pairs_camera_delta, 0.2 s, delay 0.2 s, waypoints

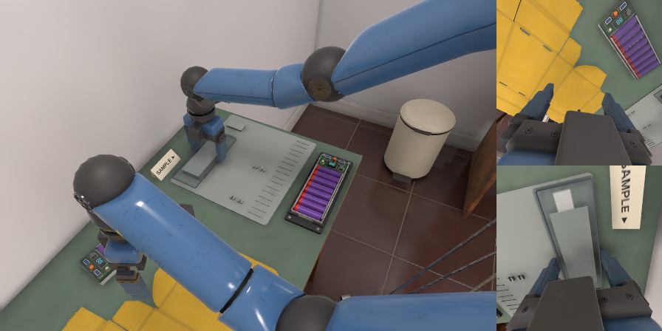R -111 -41 977, 3 67 74, -87 -35 36, 80. L -178 174 619, 3 68 74, 2 -74 68, 94. Camera 717, -3 -67 -74

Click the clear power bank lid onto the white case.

R: position x=-1 y=-11 z=-11 rotation rx=+0.0 ry=-0.4 rz=-0.3 grip=-11 | L: position x=+0 y=+0 z=+0 rotation rx=+0.2 ry=+0.3 rz=+0.2
